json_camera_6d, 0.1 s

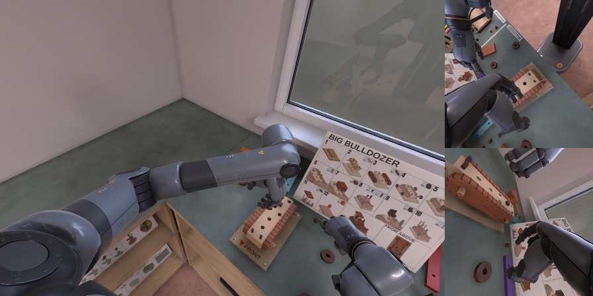R 342 273 634, 32 51 80, -27 -76 59, 33, tips 17 13 124, 27 82 125, 6 44 74, -13 40 67. L 110 147 651, -41 37 83, -62 -78 4, 42, tips 17 -17 123, 26 -76 125, 6 -76 125, -15 -76 121. Base. Head 24 42. Camera 727, 0 -74 -67
{"right": {"position": [0.342, 0.273, 0.634], "rotation": [-0.910, 0.402, 0.107, -0.268, -0.762, 0.589], "gripper": 0.033, "thumb": [0.017, 0.013, 0.124], "index": [0.027, 0.082, 0.125], "middle": [0.006, 0.044, 0.074], "ring": [-0.013, 0.040, 0.067]}, "left": {"position": [0.110, 0.147, 0.651], "rotation": [-0.666, 0.502, -0.552, -0.621, -0.783, 0.037], "gripper": 0.042, "thumb": [0.017, -0.017, 0.123], "index": [0.026, -0.076, 0.125], "middle": [0.006, -0.076, 0.125], "ring": [-0.015, -0.076, 0.121]}, "base": [0.000, 0.000, 0.000], "head": [0.418, 0.732]}

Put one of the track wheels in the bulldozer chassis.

{"right": {"position": [0.344, 0.297, 0.636], "rotation": [-0.881, 0.418, 0.223, -0.191, -0.743, 0.641], "gripper": 0.038, "thumb": [0.017, 0.009, 0.124], "index": [0.027, 0.083, 0.125], "middle": [0.006, 0.044, 0.074], "ring": [-0.013, 0.039, 0.067]}, "left": {"position": [0.108, 0.146, 0.650], "rotation": [-0.665, 0.500, -0.555, -0.620, -0.784, 0.035], "gripper": 0.042, "thumb": [0.017, -0.018, 0.123], "index": [0.026, -0.075, 0.125], "middle": [0.006, -0.076, 0.125], "ring": [-0.015, -0.076, 0.121]}, "base": [0.000, 0.000, 0.000], "head": [0.417, 0.732]}
